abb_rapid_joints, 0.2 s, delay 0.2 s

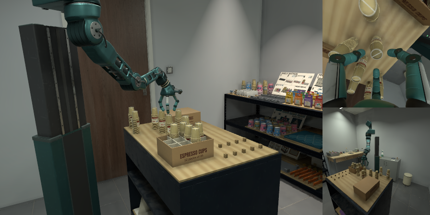R joints -87 44 57 -25 -69 -140, 148 581 205, 0 1 -100, -65 -76 0, 62, tips 0 -39 152, 34 20 152, -34 20 152. Torso joints 826. Base. Camera 725 -701 534, -43 88 -22, 90 43 -5
MoveAbsJ [-87.5,44.1,57.0,-24.8,-69.3,-139.6], vmax, fine, tool0;
g_MoveTo 62.2;
Set_thumb [0.0,-39.1,152.3];
Set_index [34.1,19.7,152.5];
Set_middle [-34.4,19.9,152.2];
Set_torso [826.3];
Set_base [0.0,0.0,0.0];

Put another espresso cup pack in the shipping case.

MoveAbsJ [-87.4,44.4,48.1,-26.2,-61.8,-136.3], vmax, fine, tool0;
g_MoveTo 50.6;
Set_thumb [0.0,-32.8,151.3];
Set_index [26.0,14.6,150.5];
Set_middle [-27.2,15.8,151.2];
